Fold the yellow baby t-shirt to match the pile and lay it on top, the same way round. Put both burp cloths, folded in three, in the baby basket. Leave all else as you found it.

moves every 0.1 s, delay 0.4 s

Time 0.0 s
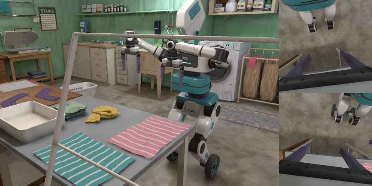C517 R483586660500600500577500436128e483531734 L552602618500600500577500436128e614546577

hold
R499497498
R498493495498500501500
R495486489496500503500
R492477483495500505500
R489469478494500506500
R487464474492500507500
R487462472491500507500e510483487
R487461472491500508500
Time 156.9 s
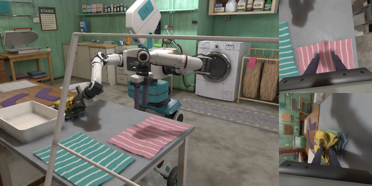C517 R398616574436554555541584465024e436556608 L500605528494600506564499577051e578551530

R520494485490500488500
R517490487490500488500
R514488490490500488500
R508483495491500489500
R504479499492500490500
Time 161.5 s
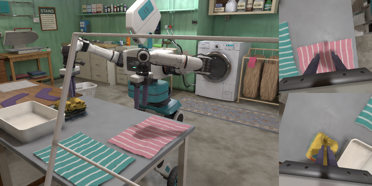C517 R399606574500600500458499409012e400536649 L500605528494600506564499577051e578551530

R500519500500507500500
R499521500
R500520500
R501518500
R500514500
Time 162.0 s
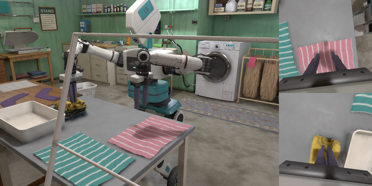C517 R399615574500600500436500423012e400538649 L500605528494600506564499577051e578551530

R500510500
hold
hold
hold
R499501500
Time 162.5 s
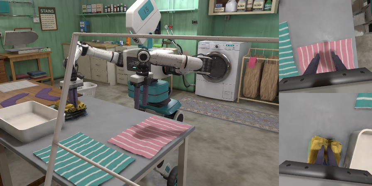C517 R399623574500600500436500423012e398542648 L500605528494600506564499577051e578551530

hold
R500501500
R500502500
R500502500500500500515
hold
R500501500
R500502500
hold
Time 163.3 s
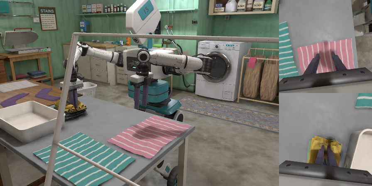C517 R399624574500600500436500423012e398542648 L500605528494600506564499577051e578551530

R500502500
R500502500
R500503500
R500504500
hold
R500502501500500500515
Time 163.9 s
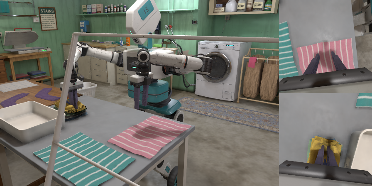C517 R399625574500600500436500423012e398543648 L500605528494600506564499577051e578551530

hold
R499502500
hold
R499502500500500500516
hold
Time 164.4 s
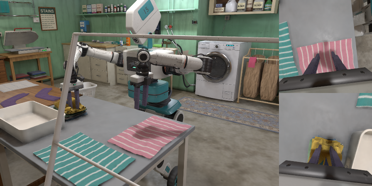C517 R399625574500600500436500423040e398543648 L500605528494600506564499577051e578551530

hold
hold
R500503500500500500516
hold
R499502500
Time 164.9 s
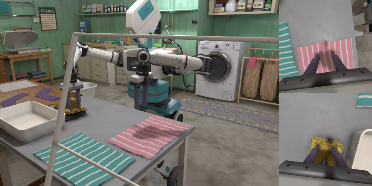C517 R399626574500600500436500423055e398543648 L500605528494600506564499577051e578551530

hold
R499502500500500500515
R499503500
hold
hold
R499502500500500500516
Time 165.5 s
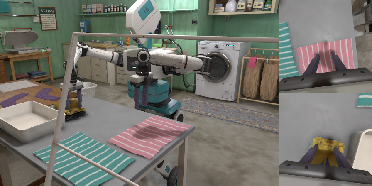C517 R399626574500600500436500423080e398543648 L500605528494600506564499577051e578551530

hold
hold
hold
hold
R499502500
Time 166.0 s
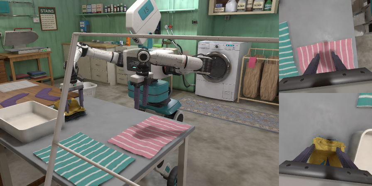C517 R399626574500600500436500423101e398543648 L500605528494600506564499577051e578551530

hold
R500502500
hold
R500502500
hold
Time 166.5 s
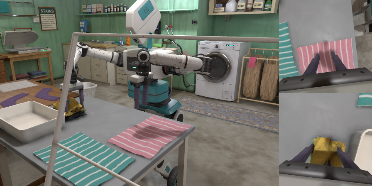C517 R399627574500600500436500423101e398543648 L500605528494600506564499577051e578551530

R499503500
hold
R500502500
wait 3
R500502500
hold
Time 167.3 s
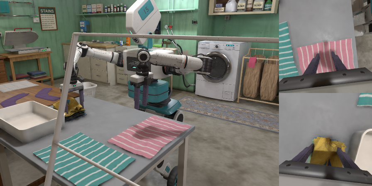C517 R399627574500600499436499423101e398544648 L500605528494600506564499577051e578551530

hold
hold
hold
R499502500
hold
R500502500
hold
hold
hold
hold
hold
R500501500
hold
hold
hold
hold
hold
hold
hold
hold
hold
hold
hold
hold
hold
R499501500
hold
hold
hold
hold
R500502500
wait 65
R500499500
R500495501
R500489501
R501484501
R501479501
R501475501
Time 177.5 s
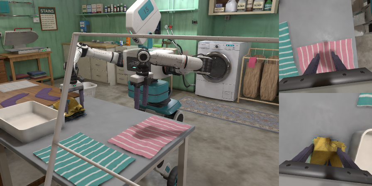C517 R399626574500600500436499423101e398543648 L500605528494600506564499577051e578551530

R500475502
R499475503
R498476503
R497477504
R495479507
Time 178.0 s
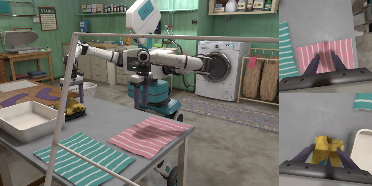C517 R399616575500600500436500423101e399539650 L500605528494600506564499577051e578551530

R492480508
R491483509
R491486510
R493491507
R496495504e501496502
